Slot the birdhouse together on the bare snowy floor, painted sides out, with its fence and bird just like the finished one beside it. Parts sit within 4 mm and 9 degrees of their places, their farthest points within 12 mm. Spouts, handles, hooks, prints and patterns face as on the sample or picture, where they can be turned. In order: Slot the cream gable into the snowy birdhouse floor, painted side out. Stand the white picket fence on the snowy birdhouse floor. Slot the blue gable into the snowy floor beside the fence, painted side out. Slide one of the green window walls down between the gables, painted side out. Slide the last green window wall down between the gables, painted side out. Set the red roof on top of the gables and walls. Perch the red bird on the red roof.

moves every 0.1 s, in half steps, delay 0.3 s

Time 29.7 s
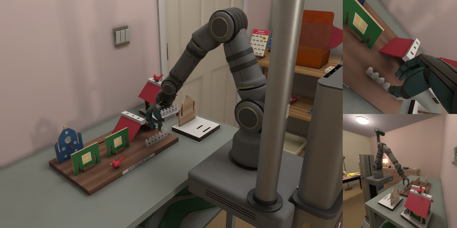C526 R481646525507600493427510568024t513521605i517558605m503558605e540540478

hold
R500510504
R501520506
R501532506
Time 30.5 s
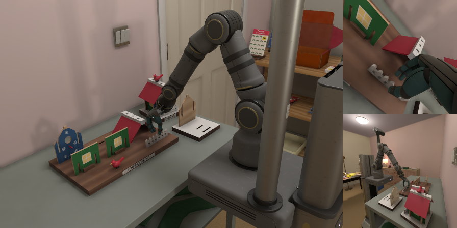C526 R481651525508599493426510567024t513521605i517558605m503558605e537541480

hold
hold
hold
hold
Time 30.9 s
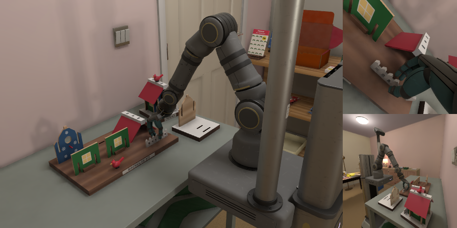C526 R481656525508599493426510567024t513521605i517558605m503558605e534543481

Rt500507501i501496501m500496501
Rt500507500m500494499
Rt501509500i501495500m500494499
Rt502511498i500493499m500493498
Rt502511498i500493498m500494498
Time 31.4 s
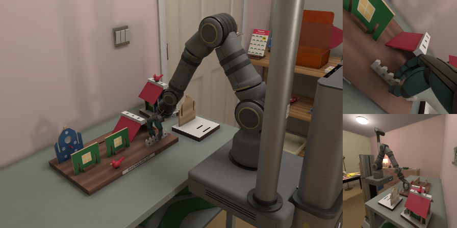C526 R481656525508600494426510567020t513523605i518556606m503556606e533544481

Ri499493498m500494498
Rt501508498i499493498m500494498
Rt501512496m501494498
Rt501514495i499493498m501494498
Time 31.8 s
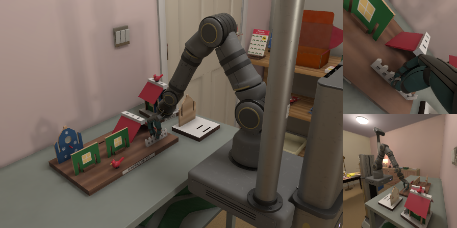C526 R481656525508600494426510567003t514533604i518549605m503548603e533544481

Rt500515495i499492497m501493497
Rt500515494i500492497m500493496
Rt500516494m500492496
Rt500516493
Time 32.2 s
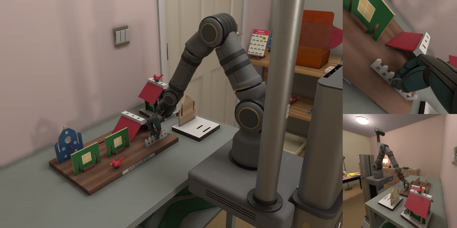C526 R481656525508600494426510567001t514534605i517547605m504547604e533544481

hold
R500498500
R500488500
R501476502
R504458503
R510446506
R532448520500496500500
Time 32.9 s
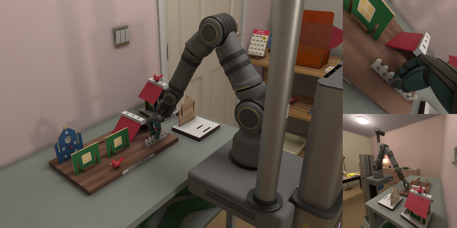C526 R481656525508600494426510567000t513534604i519547605m504546603e534543481

R557456534500494500500
R584468548500492500500
R603476554501490502500
R617482556501488502500e615498530
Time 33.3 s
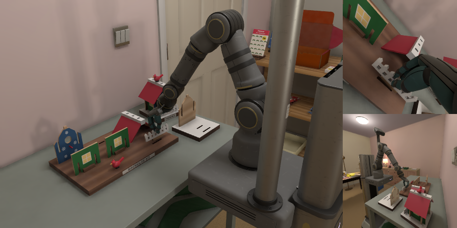C526 R482650525507600494426510567000t513534604i519547605m504546603e539540480

R629484559501488502500e623504524
R636486558501488502500e629510517
R639488556501488502500e631518511
R634494554502490504500e623524506
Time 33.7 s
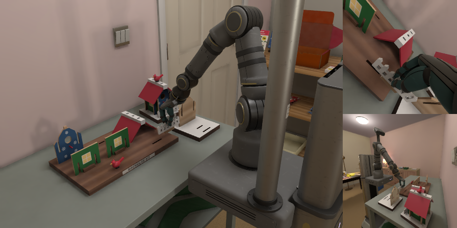C526 R494645531508600494423510563000t513534604i519548605m504546603e555539485

R627500549502490504500
R610512542
R591520535
R563528525502498499500
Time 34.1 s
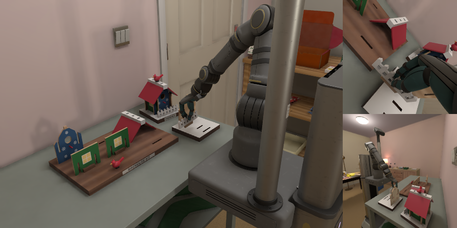C526 R516644540507600495419509558000t513534604i519548605m504546603e574541487

R537532515
R517528507
hold
R503508501499500498500
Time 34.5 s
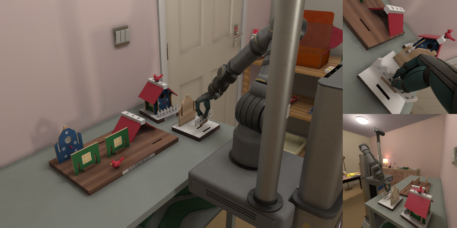C526 R532646546506600496417507555000t513534604i519548605m504546603e586546488

hold
hold
hold
R498500501501500502500
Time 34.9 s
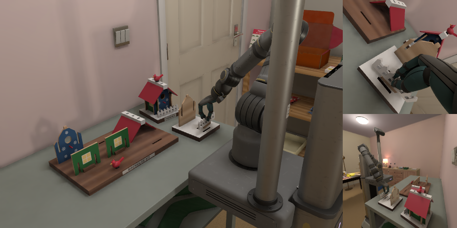C526 R534649547506600496417507555000t513534604i519548605m504546603e587547490

R500504500501504506500
R500508500502506508500
R502512499503508510500
R502512499502508508500
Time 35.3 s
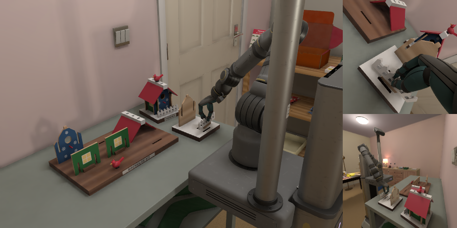C526 R534649547506600496417507555000t513534604i519548605m504546603e587547490

R502512499501506506500
R500514500500504504500
R500514500
R500514500
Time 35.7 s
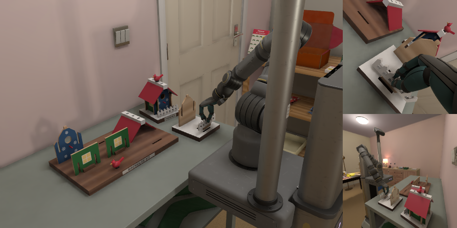C526 R534651547502600497419503558000t513534604i519548605m504546603e590549490

R500514500
R498516501
R498516501
R498516501
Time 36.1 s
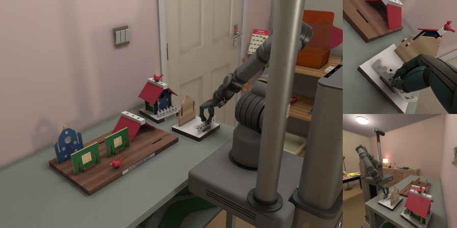C526 R534653546500600497420502559000t513534604i519548605m504546603e592551491

R500518500
R498500501
hold
hold
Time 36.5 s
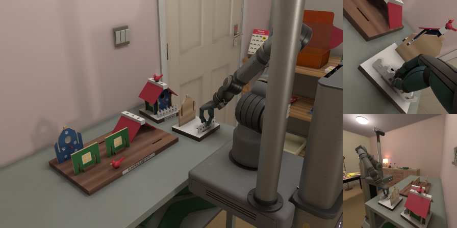C526 R534655547500600497420502559000t513534604i519547605m504546603e592552493

hold
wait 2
R500498500t500511496i499496499m500496499
R500500500t501514494i498492497m500499500
R500502500t503528485i498483492m500494497
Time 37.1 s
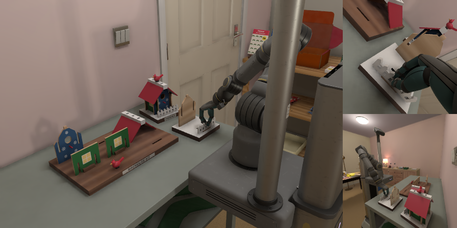C526 R534655547500600497420502559000t514534604i519548605m504546604e592552493

R500504500t505537475i498475486m500489494
R500508500
R498510501t505535476i500474485m501488494
R498512501
R500516500i499475486
R500518500
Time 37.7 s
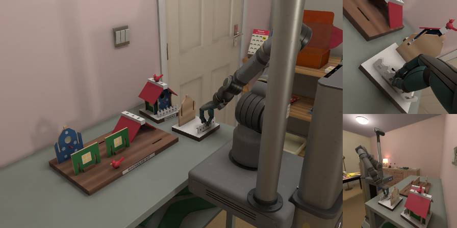C526 R534655546500600497420502559000t513536603i517548605m501546604e592552493

R500520500
R501520502
R501518502
Rt506535476m504490495
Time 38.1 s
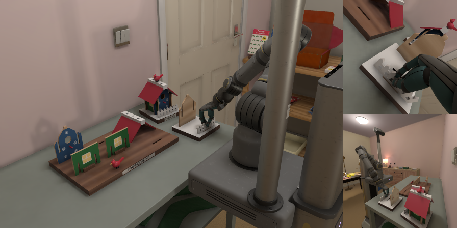C526 R534656546500600497419501559000t513536603i517548605m500546604e592552494

hold
hold
hold
hold
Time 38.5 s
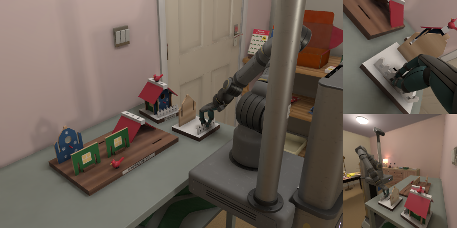C526 R534657546500600498419501559000t513536603i517548605m502546604e592553494

R499508498t502520490i499487494m499494497
R499500498t499500500i500499500m500499500
Rt500499500i500501500m500501500
R499500498t500499500i500501500m501502500
Rt500499500i500502500m500502500
Rt500498500i500502500m500502500
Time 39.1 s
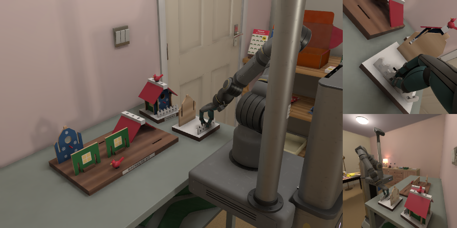C526 R534657547500600498420501559000t513535604i518548605m504547604e592553494

Rt500490500i500508500m500508500
Rt500490500i500507500m499508501
Ri500504500m499505501
Ri500499500m499500500
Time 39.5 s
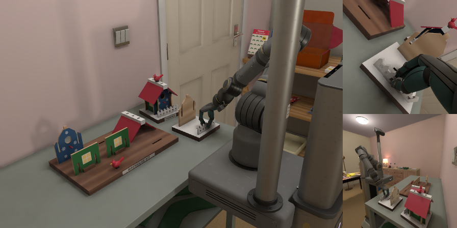C526 R534657546500600497420502559005t513533604i518551605m505550604e592553494

R499498503t500497500i500501500m500501500
R499488503i500501500m500501500
R496476502
R490460498
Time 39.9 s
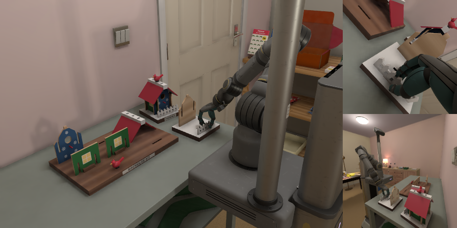C526 R534657546500600497420502559021t513524604i518557605m504557605e592553494

R477448494
R454444485
R428444475501502502500
R401448466
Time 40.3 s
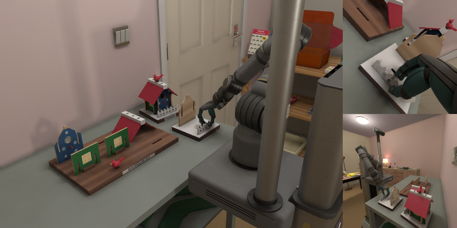C526 R534655547500600497420502560023t513522604i518557605m504558605e591551492

R382450460
R369452455501502502500
R363454454
R361456453504502503500
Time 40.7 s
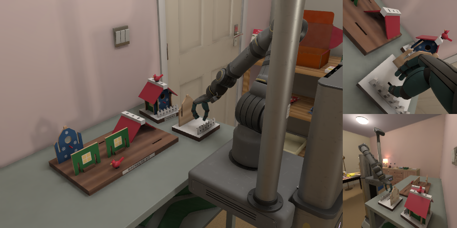C526 R525645544500600497420501560024t513521604i518557605m504558605e585545488

R360458451
R360460451504502503500
R360462451502502504500
R359462449503502505500e413496463
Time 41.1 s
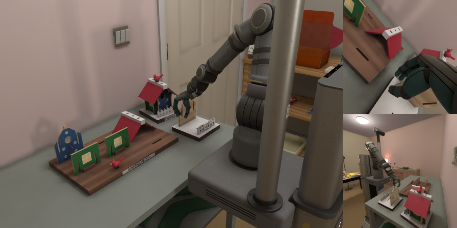C526 R505639537499600498421501561024t513521604i518557605m504558605e569539484

R355462446504502504500e419502466
R355462445504502504500e421508470
R355464445504504503500
R355466445504504503500
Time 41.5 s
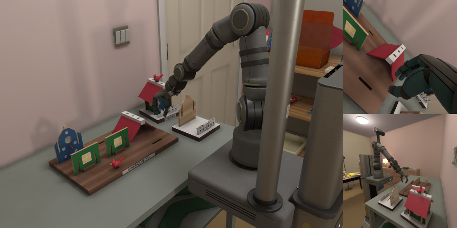C526 R484633530498600499421499562024t513521604i518557605m504558605e553536478

R356470444504504503500
R356470444504504504500
R358472443
R358474443504504504500
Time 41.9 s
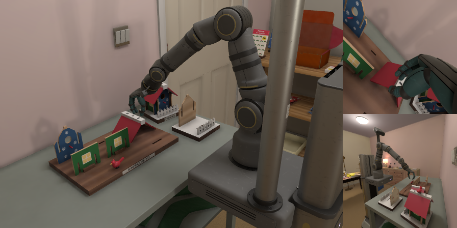C526 R462628523497600501422497563024t513521604i518557605m504558605e542538475

R358474443
R358476443504504504500
R359478445
R363482445504504504500
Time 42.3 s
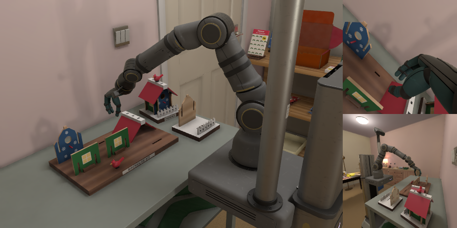C526 R441624515496600503424495564024t513521604i518557605m504558605e529543472

R372486447
R388492453503502505500
R407500461503502505500
R436512474
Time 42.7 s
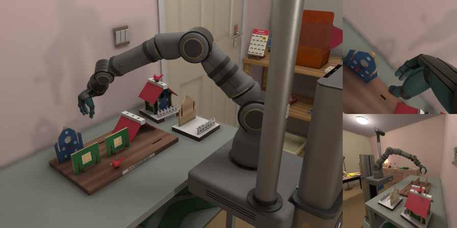C526 R422621508495600505425493566024t513521604i518557605m504558605e516553471

R462520485
R483518493501500502500
R495512498
hold
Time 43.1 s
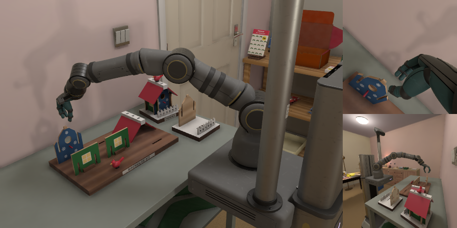C526 R403620500493600506426491567024t513521604i518557605m504558605e505567469

hold
hold
hold
hold
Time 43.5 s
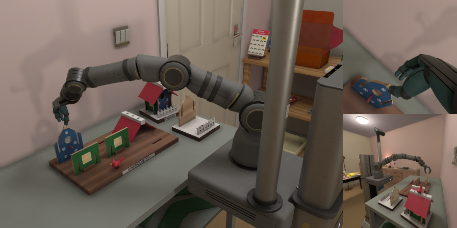C526 R401623499493600507426490567024t513521604i518557605m504558605e503570468

R502498504
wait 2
R504510503
R504524504
R504542503
R504550503
R503550501
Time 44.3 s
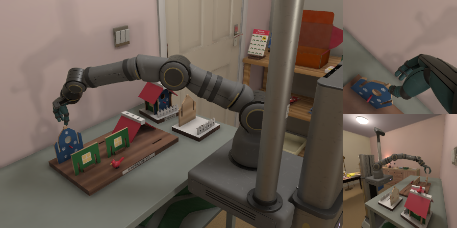C526 R401623500493600507426490567024t513521604i518557605m504558605e503570469

R503540501
R503526501
hold
hold
